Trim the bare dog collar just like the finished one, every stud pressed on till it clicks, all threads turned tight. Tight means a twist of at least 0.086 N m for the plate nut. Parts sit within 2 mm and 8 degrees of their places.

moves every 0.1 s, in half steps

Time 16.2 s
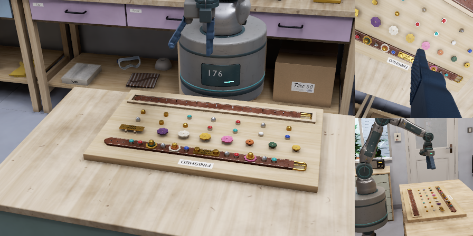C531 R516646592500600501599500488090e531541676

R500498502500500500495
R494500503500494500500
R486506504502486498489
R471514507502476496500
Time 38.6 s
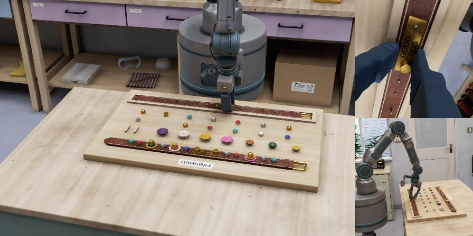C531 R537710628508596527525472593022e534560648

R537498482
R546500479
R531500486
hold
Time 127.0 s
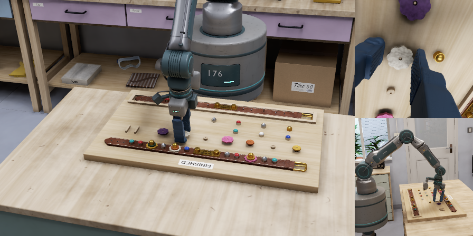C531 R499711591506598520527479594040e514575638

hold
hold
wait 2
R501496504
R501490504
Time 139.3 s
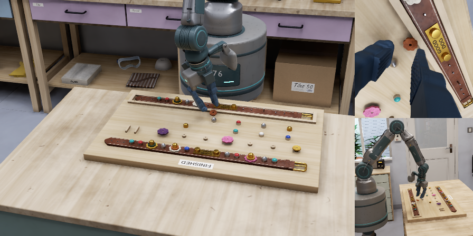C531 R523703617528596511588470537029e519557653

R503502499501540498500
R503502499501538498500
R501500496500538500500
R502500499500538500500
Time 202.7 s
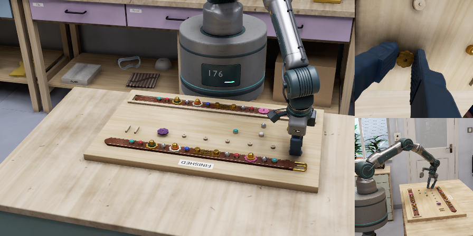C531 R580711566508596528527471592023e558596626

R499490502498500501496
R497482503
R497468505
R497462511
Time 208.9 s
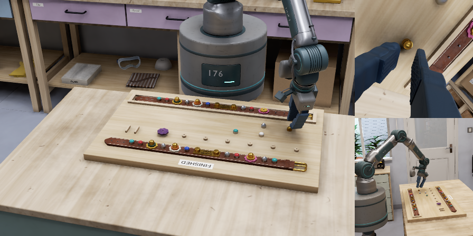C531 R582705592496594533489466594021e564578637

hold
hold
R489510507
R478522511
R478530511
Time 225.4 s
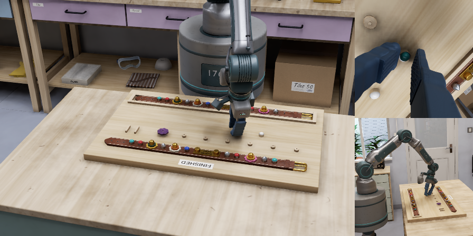C531 R537711592496594533489466594020e539577633

R498526504
R499518508
R499518510502500500495
hold
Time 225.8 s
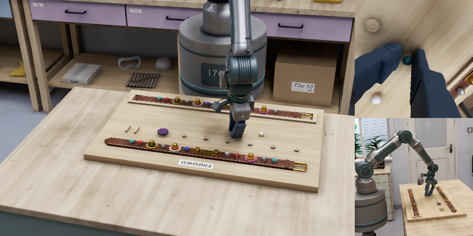C531 R537712592496595531489468594018e539578633

R499516510
hold
R499508508502500500497
R499498508
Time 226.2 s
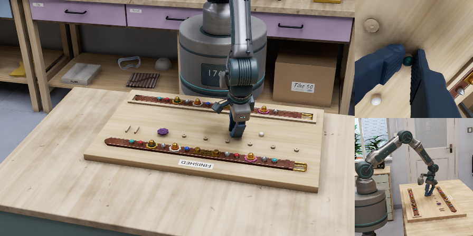C531 R537713592496594533489467594014e539579632

R499482510
R503462508500500500496
R513450510500502500509
R528450516500506500500
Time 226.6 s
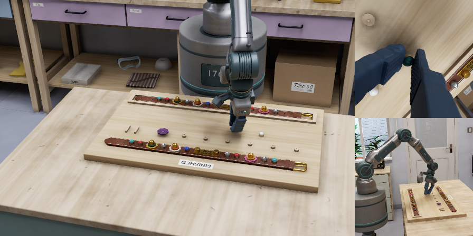C531 R538707593496594533490467594014e540574635

R547462524500510500500
R567474531500514500500
R583486539500516498500
R593492544500518498500
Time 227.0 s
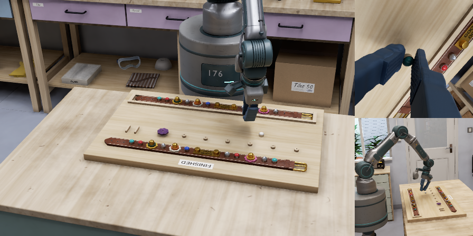C531 R550702599499594533498467594014e546569640

R598494547500520498500
R600498548502520498500
R594500545502518498500
R583502538500518498500
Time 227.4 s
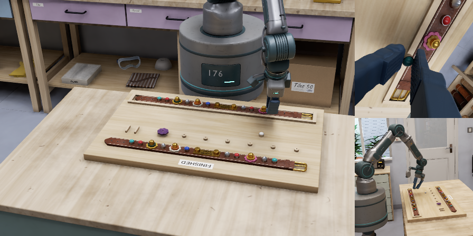C531 R570702608503594533510467594014e555566644

R565506532500518498500
R547510524500520498500
R529510516502518498500
R518508511500514498500
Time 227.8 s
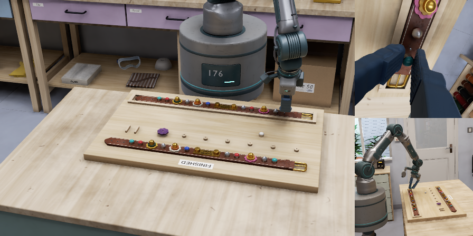C531 R581704613507594532522467592014e560566645

R510504506500508498500
hold
hold
hold
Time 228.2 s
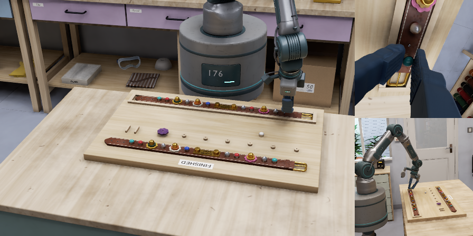C531 R582705613509594532525467591014e560566645

hold
hold
R496496501
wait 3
R491506513
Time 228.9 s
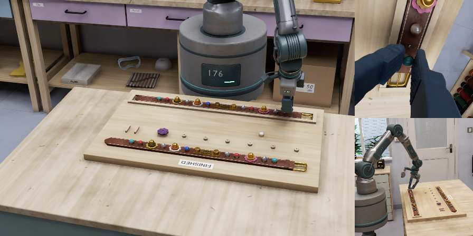C531 R582705613509594532525467591014e560566645

R485516521
R486522518
R494520510
R499518504
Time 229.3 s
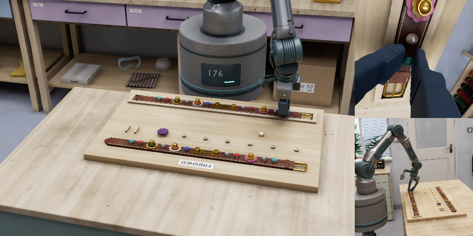C531 R580709616509594532525467591014e560567644

R499514502
hold
hold
hold
R499498502500500500510
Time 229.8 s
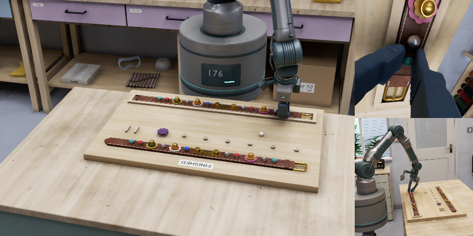C531 R580711616509594532525467591014e560568643

R499498502500500500503
R499496502
R499488502494502502500
R497480503490502503500
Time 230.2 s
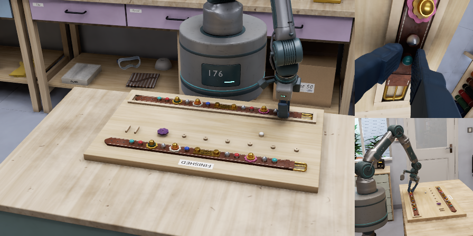C531 R580709616509595530526469591017e560568644

R495474497485500504500
R494478487485500504500
R493490481488500503500
R493500481
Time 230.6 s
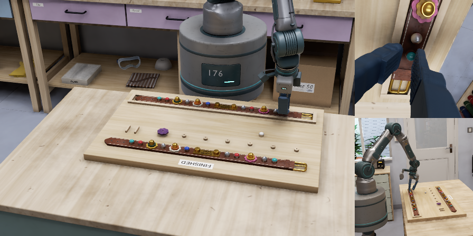C531 R579707613506597521527478594017e560563648

R495510491
R498516499
R499524504
R500534506
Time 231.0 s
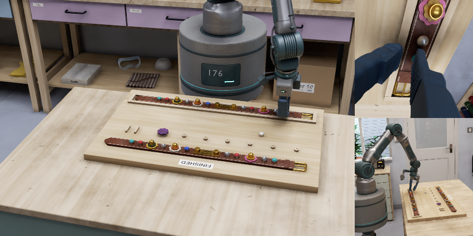C531 R579708612507597521527478594017e560564646

R500534508
hold
hold
hold
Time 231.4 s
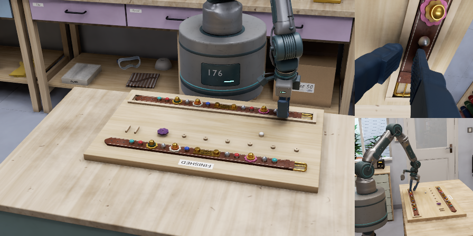C531 R579708611507597522527477594017e560565646

hold
R501532512
hold
hold
R501510512
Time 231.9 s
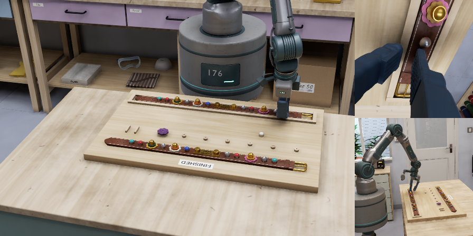C531 R579708611507597522527477594017e560565646

R501490510
R503476510
R500464506498500501504
R490466503
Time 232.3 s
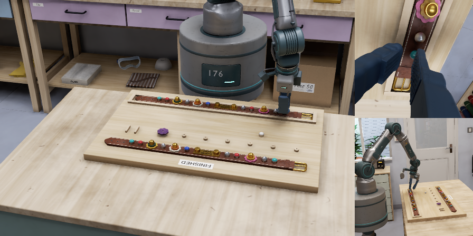C531 R579704612506597521527478594018e560562649

R481472497498500501511
R471470493
R460460490498500501507
R444450486496500501500
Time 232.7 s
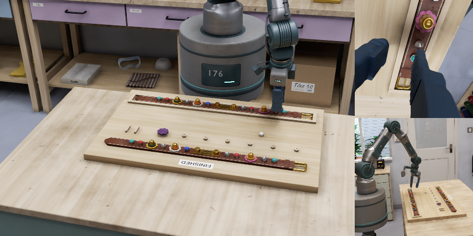C531 R573698610506598520527479594035e556558652

R433444481496500501507
R426444479
R421446476498500501507
R416448476497500503500
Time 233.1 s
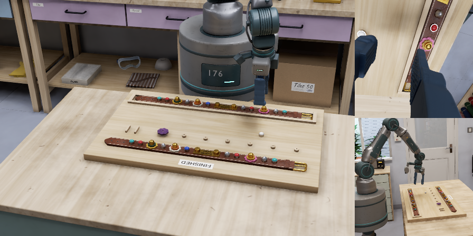C531 R558687605506598518527481594049e547553656

R413450477497500503507
R408454476
R403456473496500501504
R398458470
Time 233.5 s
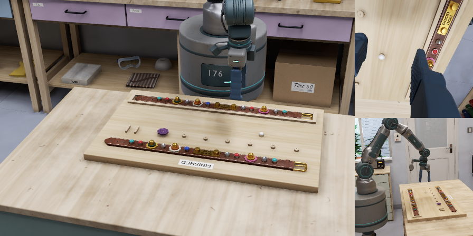C531 R539678600506599516527483595060e538550660

R396460471497500503500
R403464473
R416470476497500503500
R435478483
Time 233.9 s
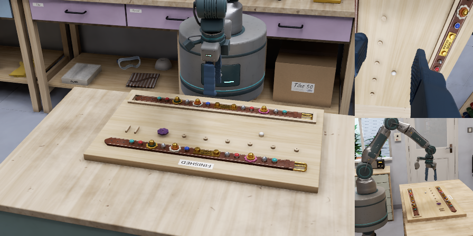C531 R521671594505599514527485595060e530550660

R453486486
R471492494499500502500
R482494497
hold
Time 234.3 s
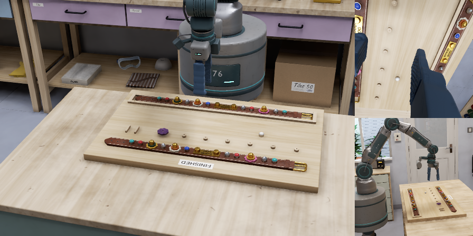C531 R515670593504599514527486595060e527550660

hold
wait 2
R501498502
R502498501
hold
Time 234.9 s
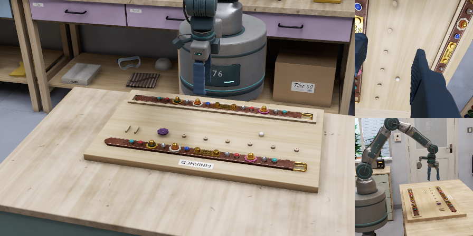C531 R515670593504599514528486595060e527550660

hold
hold
hold
hold
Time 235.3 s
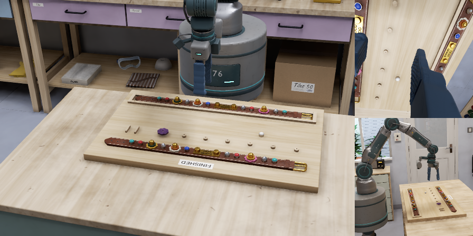C531 R515670593504599514528486595060e527550660

hold
hold
hold
hold
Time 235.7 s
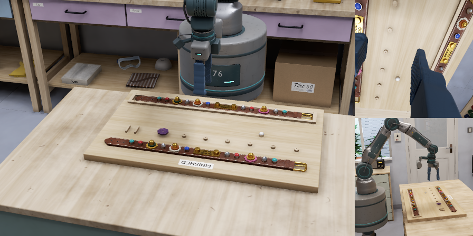C531 R515670593504599514528486595060e527550660

done
